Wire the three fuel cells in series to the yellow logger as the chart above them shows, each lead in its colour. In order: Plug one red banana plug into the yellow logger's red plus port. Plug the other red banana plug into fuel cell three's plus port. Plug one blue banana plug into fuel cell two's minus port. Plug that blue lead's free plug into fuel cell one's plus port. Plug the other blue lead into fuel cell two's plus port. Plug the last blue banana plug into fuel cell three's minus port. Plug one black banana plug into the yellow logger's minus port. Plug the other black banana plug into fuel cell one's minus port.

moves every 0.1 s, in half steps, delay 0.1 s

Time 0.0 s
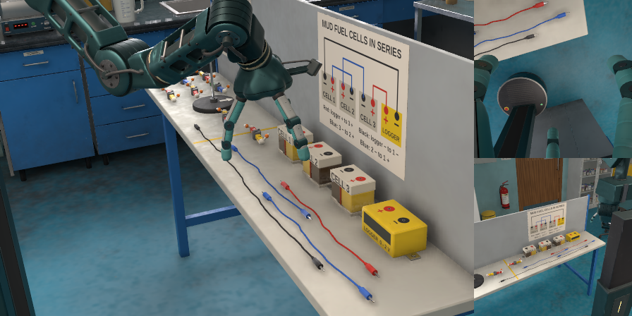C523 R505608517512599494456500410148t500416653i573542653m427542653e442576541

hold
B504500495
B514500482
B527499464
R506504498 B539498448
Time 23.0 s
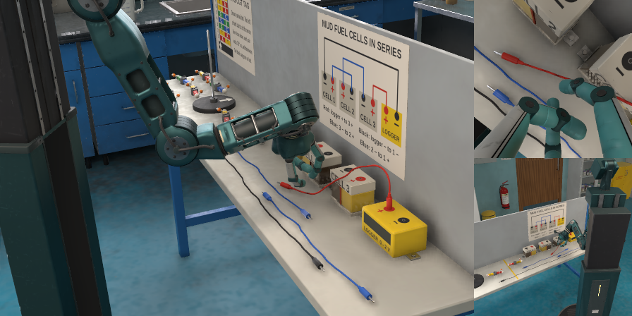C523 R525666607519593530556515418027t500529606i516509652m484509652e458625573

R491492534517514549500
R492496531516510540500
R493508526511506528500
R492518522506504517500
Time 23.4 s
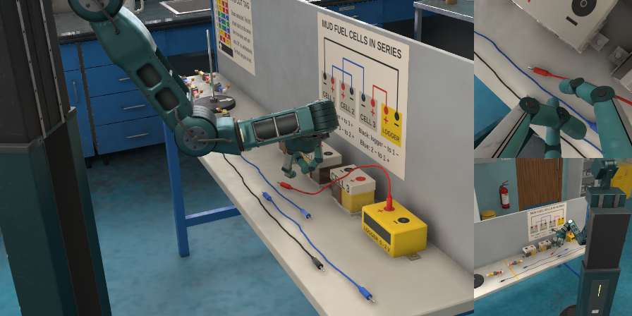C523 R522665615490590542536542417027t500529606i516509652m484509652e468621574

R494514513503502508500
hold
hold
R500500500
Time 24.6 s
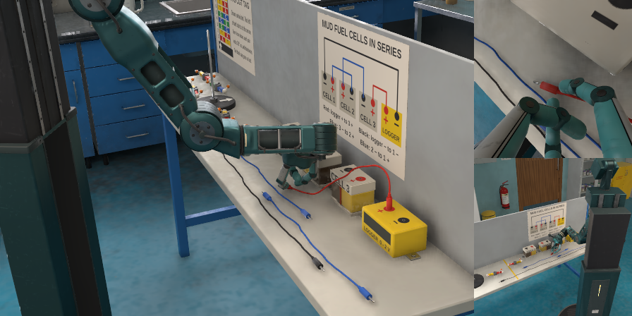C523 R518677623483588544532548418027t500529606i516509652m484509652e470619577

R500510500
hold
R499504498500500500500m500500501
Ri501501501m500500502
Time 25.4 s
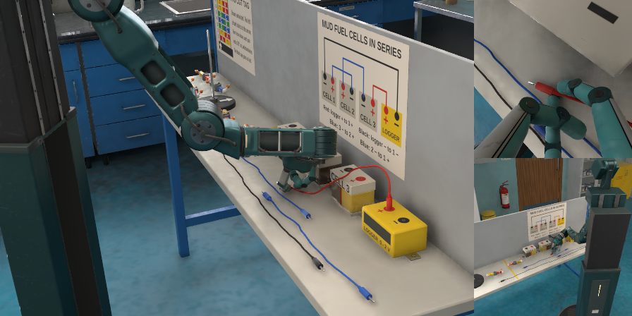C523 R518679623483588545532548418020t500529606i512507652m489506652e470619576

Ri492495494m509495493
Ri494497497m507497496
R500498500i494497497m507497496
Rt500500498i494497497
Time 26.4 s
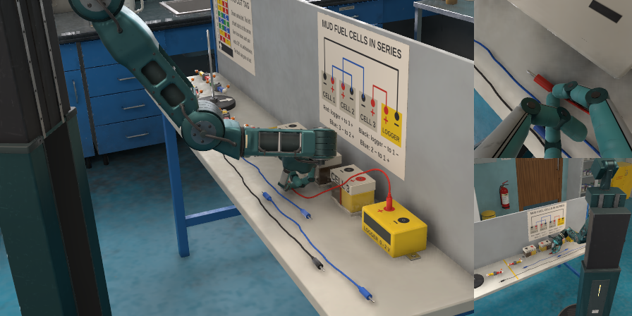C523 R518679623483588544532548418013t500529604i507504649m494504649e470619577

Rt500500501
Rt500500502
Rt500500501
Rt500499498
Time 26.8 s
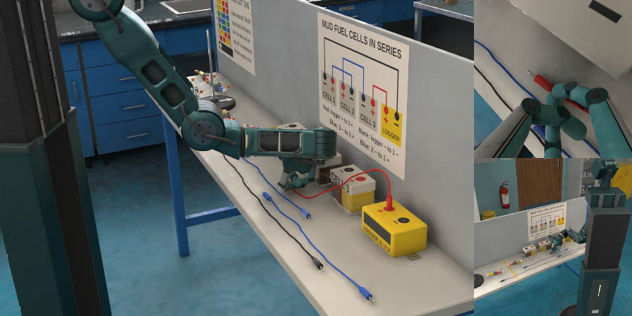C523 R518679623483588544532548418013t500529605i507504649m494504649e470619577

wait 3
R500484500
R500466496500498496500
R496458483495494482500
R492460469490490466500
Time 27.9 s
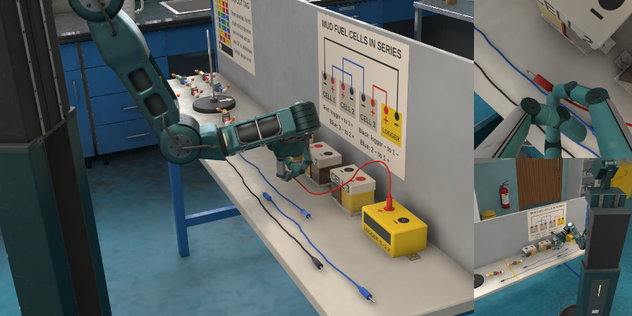C523 R518668615509593535551526418012t500528604i507504649m494504649e457626575

R541434483481484445500
R552424493481486445500
R561414499481486445500
R564410504481484445500
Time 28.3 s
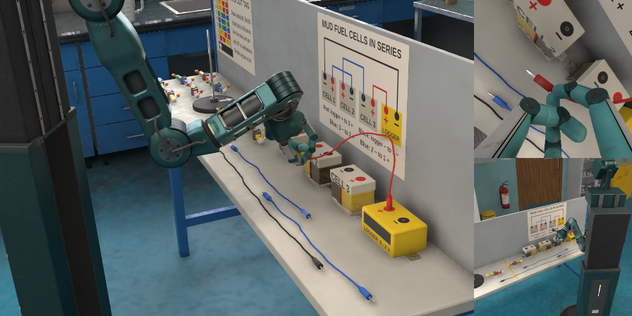C523 R527654611543586526564491424012t500528604i507504649m494504649e453627575

R564408504481482445500
R562410500480482446500
R555416493476480449500
R545428485471478452500
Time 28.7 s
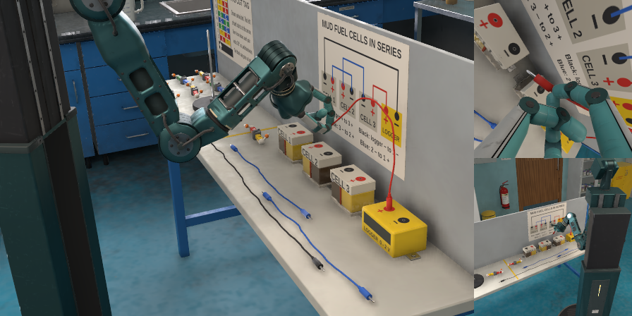C523 R542634611571567522562455436012t500528604i507504649m494504649e458625578

R537450476469476456500
R532472468464476459500
R527502457460476464500
R525530450458474468500
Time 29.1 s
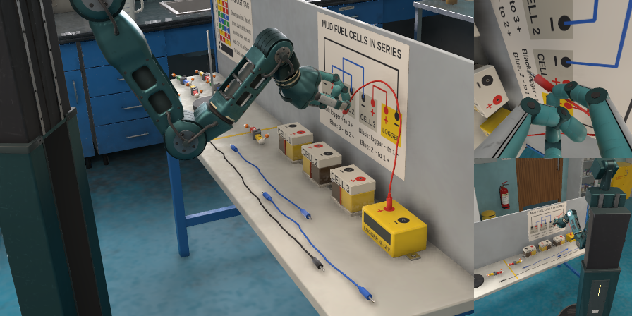C523 R551622606586546523551424460012t500528604i507504649m494504649e460624578

R519564448457474473500
R510586449457474478500
R501588457464480485500
R495578470473486491500
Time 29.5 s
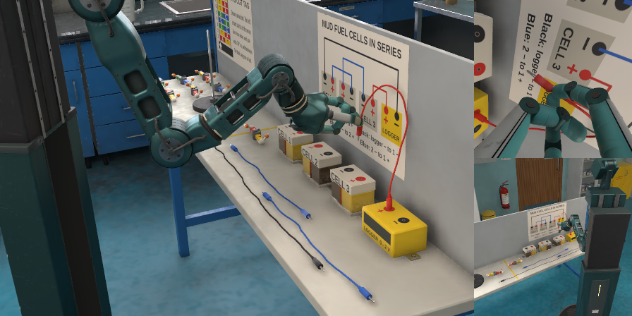C523 R555633595589535528538408495012t500528604i507504649m494504649e452627574

R493562481482490495500
R495546489491494497500
R497524495
R499508498
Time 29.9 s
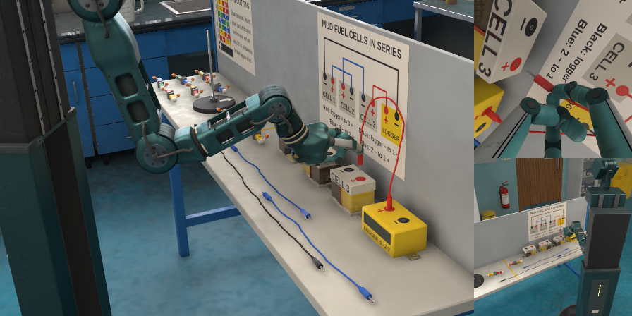C523 R554647591588535531533406512012t500528604i507504649m494504649e446629573

hold
hold
hold
R499504503498500497500
R498506501498500494500
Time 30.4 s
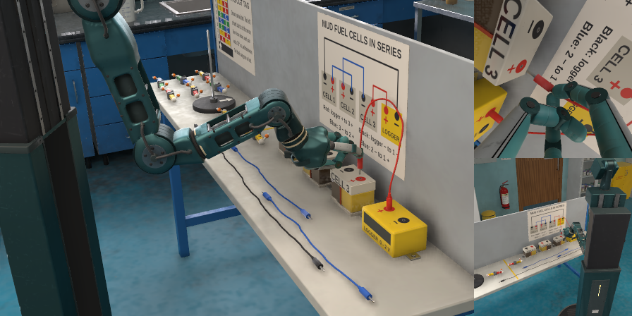C523 R554648591588535531533406512012t500528604i507504649m494504649e445629573

R498510501
R500510500499500498500
R500512500
R500512500
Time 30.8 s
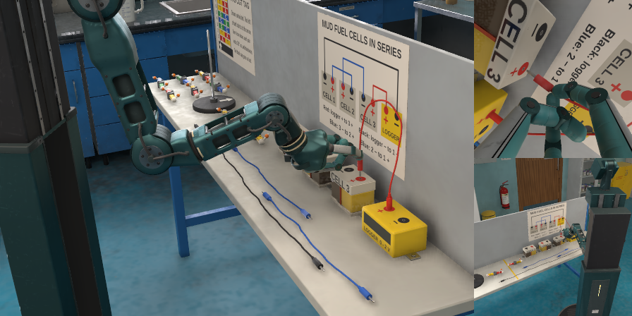C523 R554650591589533530530406513012t500528604i507504649m494504649e443629573

R500514500
R500512500
hold
hold
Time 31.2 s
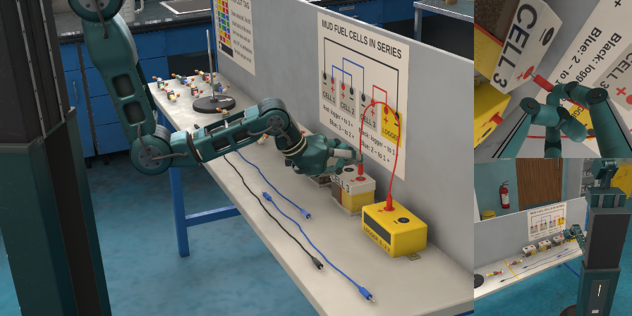C523 R554652591590533530530405513012t500528604i507504649m494504649e443630573

hold
hold
hold
R499512498
R499518498
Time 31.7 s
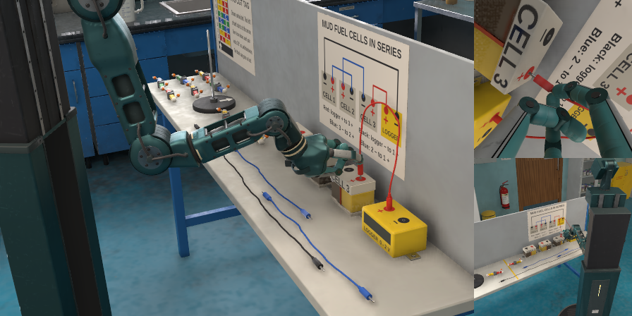C523 R554652591590532530530405513012t500528604i507504649m494504649e443630573

R497524499
R500522500
R498524501
R498526501
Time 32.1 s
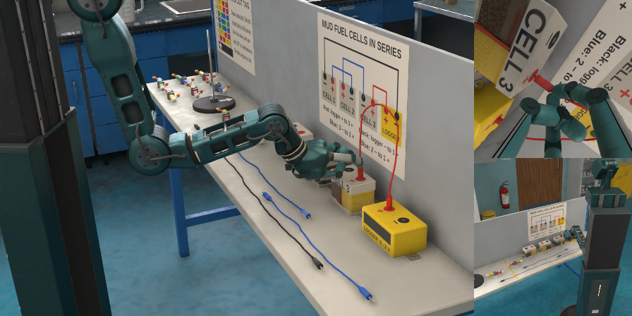C523 R554654591590531530529405513013t500528604i507504649m494504649e442630573

R498528501
R497528499
hold
hold
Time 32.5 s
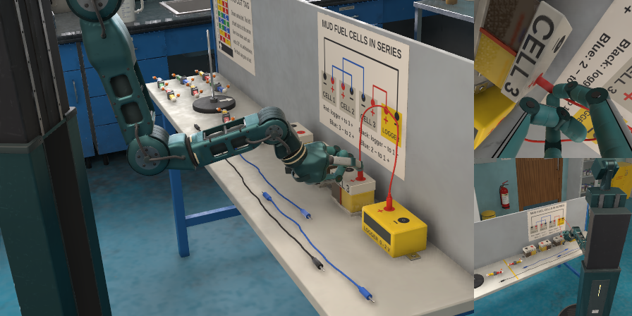C523 R554656591590531530528405513013t500528604i508504649m493504649e442630573

hold
R498508501
R497502499
R498500501
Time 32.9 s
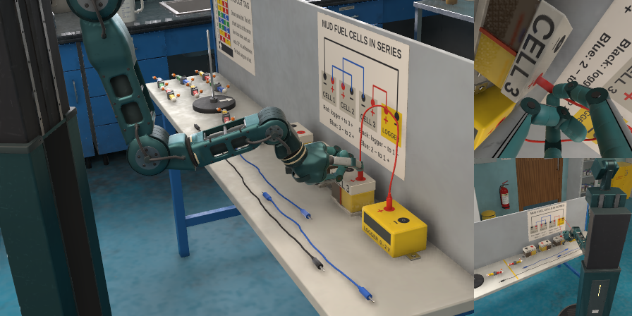C523 R554656591590531530529405513013t500528604i508504649m493504649e442630573

hold
hold
Ri506504500m494504500
hold
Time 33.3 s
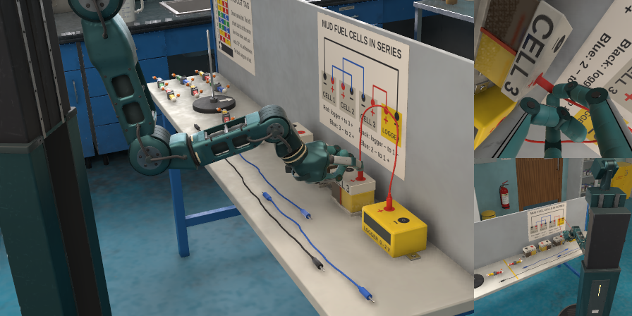C523 R554656591590533530530406513013t500528604i507504649m493504649e442630573

Rt500501501i506504499m494504499
Rt500501502i508504501m491505502
Rt500501502i504502503m495503503
Ri501501503m498501503
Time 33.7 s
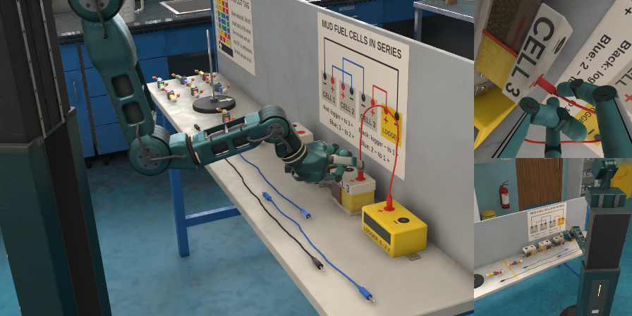C523 R554656591589533530530406513024t500529605i514508648m486508649e442630573

Rt500499498i499499502
Ri499499501m501499501
Ri500500501
Ri500500501
hold
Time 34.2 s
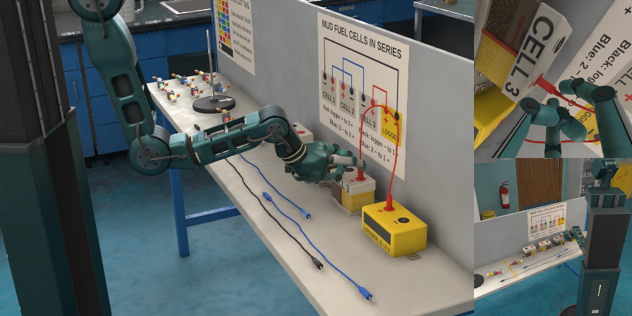C523 R554656591589533530530406513026t500528603i516509652m484509652e442630573

hold
R484494494t500501501
R466490488498498501500t500501502
R444496491488494503500t500501502
R433506496474488507500t500500502
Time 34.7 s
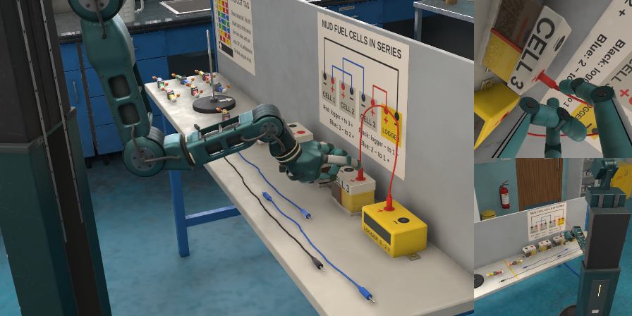C523 R549655589589534531531406515027t500529605i516509652m484509652e439630573

R438524504461480513500t500500501
R454536510451476517500
R468542513448472519500
R476540511446470520500
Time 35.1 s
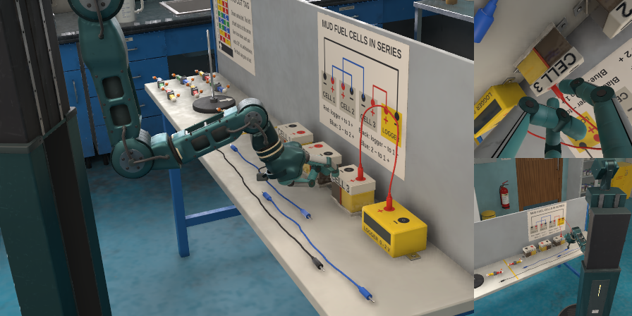C523 R537661590580552531535419547027t500529606i516509652m484509652e433631573

R482536509447468522500
R487530509451468524500
R488524508452468526500
R489518509452468526500
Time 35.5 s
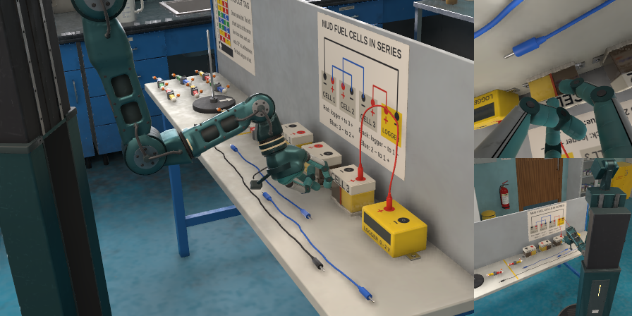C523 R533669592563574524530448580027t500529606i516509652m484509652e438630575

R489510509452468526500
R487502509452468526500
R485496510451468524500
R483490511451470524500
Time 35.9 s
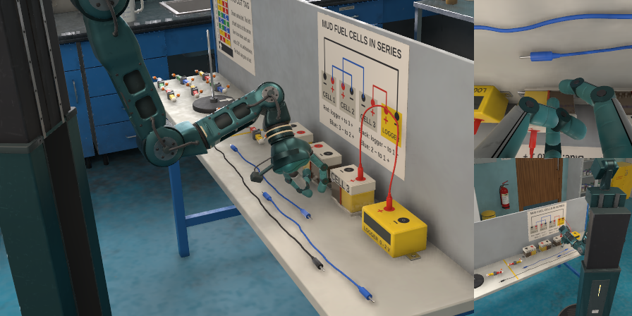C523 R529671593543590508515484598027t500529606i516509652m484509652e446628580

R482486512451470524500
R480482513451468524500
R480480513454468525500
R482480512454470525500
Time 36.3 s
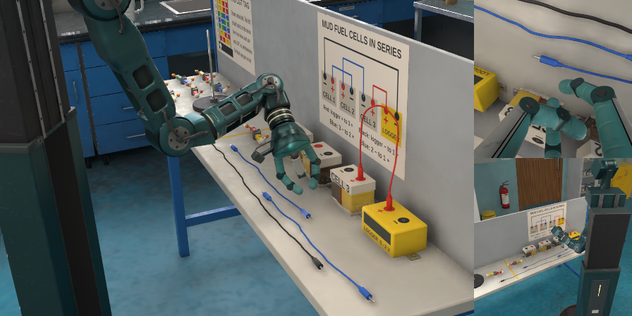C523 R525668595528594482491521597027t500530606i516509652m484509652e451626587

R485484510459474522500
R489490505466480517500
R493506497477486512500
R497516492485490510500
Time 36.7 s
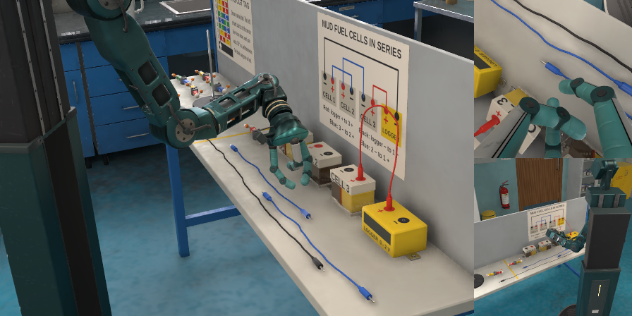C523 R521665596519590460471544585027t500529606i516509652m484509652e454624593

R500514493
R501504497498498501500
hold
R500500500
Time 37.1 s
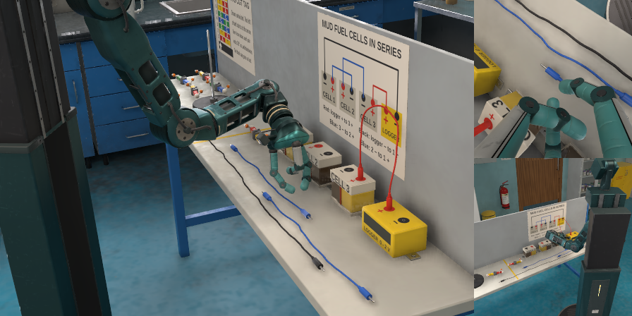C523 R521667595517588456466547582027t500530606i516509652m484509652e454624593

R502504499
R504516488499502498500
R508530478499504498500
R508542478
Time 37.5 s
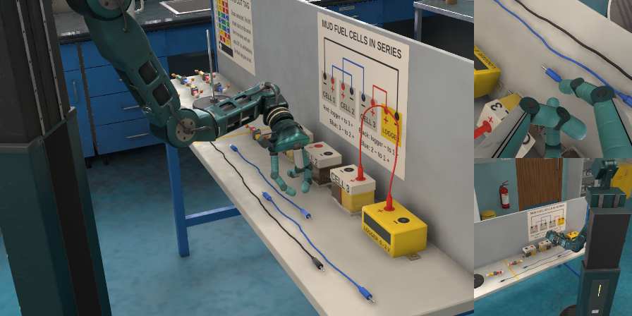C523 R522669593517588456467547582027t500529606i516509652m484509652e454624593

R507546488
R502536496
R500522500
R500514500
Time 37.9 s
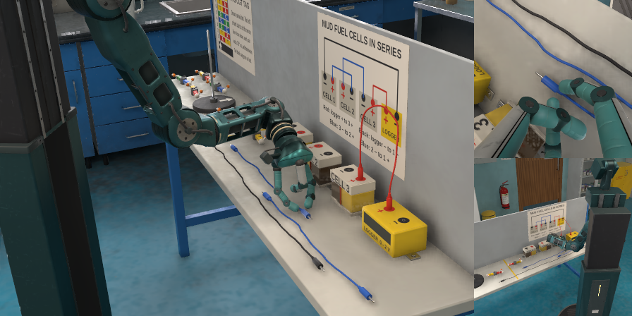C523 R523677591517588456468548582027t500530606i516509652m484509652e455624593

R500510500
hold
Rm500500501
Ri501501502m499501502
Ri502501502
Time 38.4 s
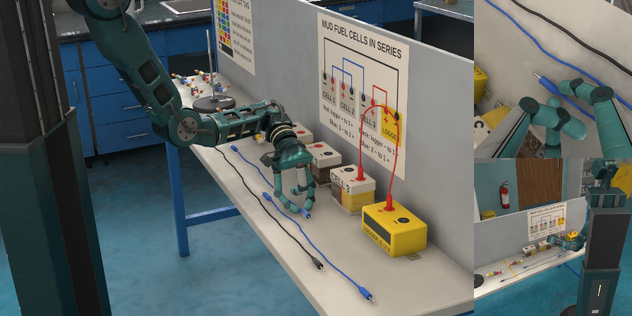C523 R523679591517588456468548582026t500530606i515509652m485508652e455624593

R499504498i493496500m507496500
Ri486492492m514492492
Ri488493492m512493492
Ri491495494m509495494
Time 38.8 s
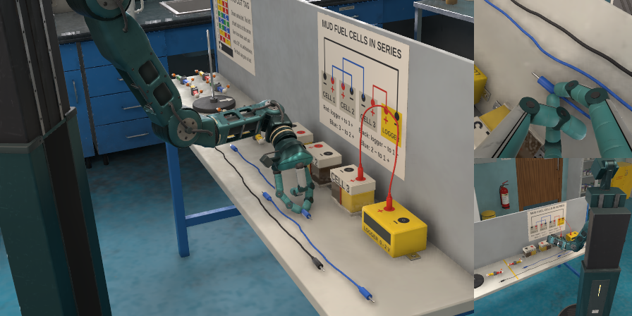C523 R523679591517588456468547582015t500529606i508505650m492505650e455624593

Ri494497496m506497497
Rm505497497
Rt500499497
hold
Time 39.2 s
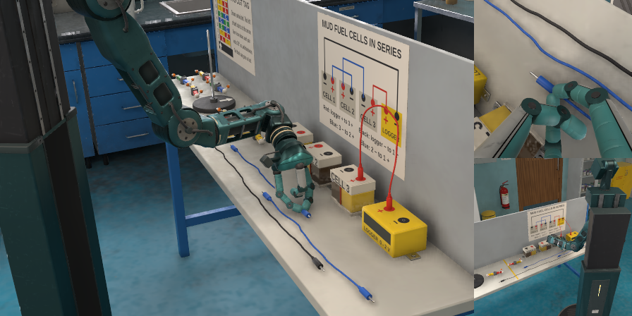C523 R523679591517588456468547582014t500529606i507504649m493504649e455624593

hold
hold
Ri490494495m511494493
Ri487493491m513493491
Rt500501501
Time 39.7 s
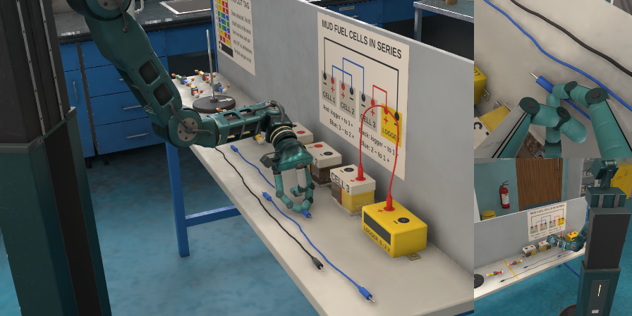C523 R523679591517588456468547582013t500528603i507504649m493504649e455624593

Rt500501502
Rt500501502
hold
Rt500499498
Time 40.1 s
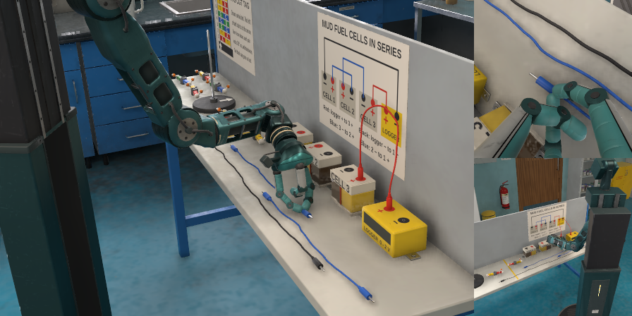C523 R523679591517588456468547582013t500529604i507504649m493504649e455624593

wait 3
R500484500
R499466503503502498500
R503460515517510489500
R504464528529518482500
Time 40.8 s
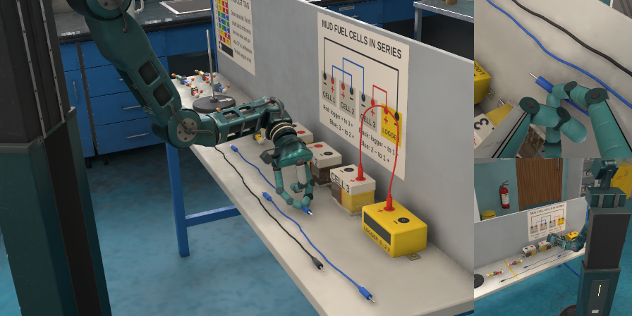C523 R523676591517588457469547583013t500528603i507504649m493504649e454624592

R508476538540524477500
R510486541545526474500
R510488538548528474500
R509486537549528476500
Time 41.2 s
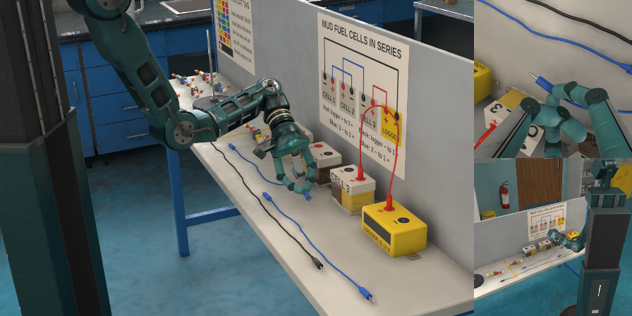C523 R525670599527594478489526596013t500528603i507504649m493504649e453625591

R512482533549528476500
R514478529549528476500
R513472525550528477500
R515464524550526477500
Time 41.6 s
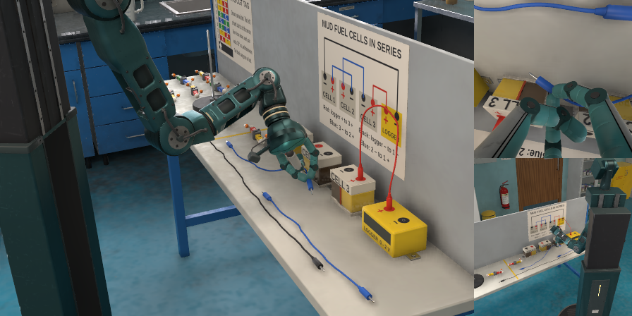C523 R528667607543590504511491599013t500528603i507504649m493504649e451626588

R514460522550528477500
R516456521550528477500
R516456521549530480500
R518454524549530480500
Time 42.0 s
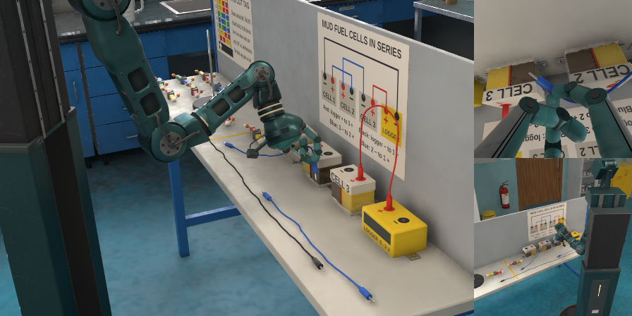C523 R531658613560576524526453584013t500528603i507504649m493504649e447628584

R518458529549530480500
R521462532550532482500
R522468538550532482500
R521476544550530485500
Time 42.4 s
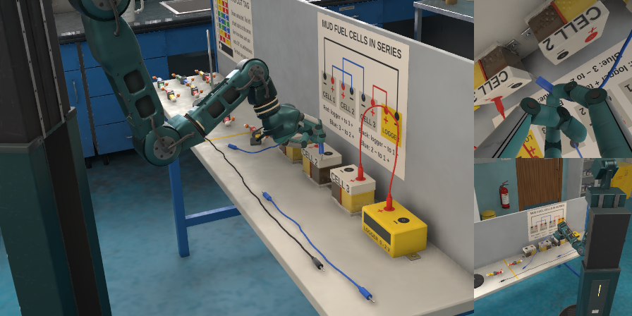C523 R536648619576556532534423555013t500528603i507504649m493504649e444629582

R517490541543526489500
R513500535537522491500
R507514526527514494500
R504522517518508498500
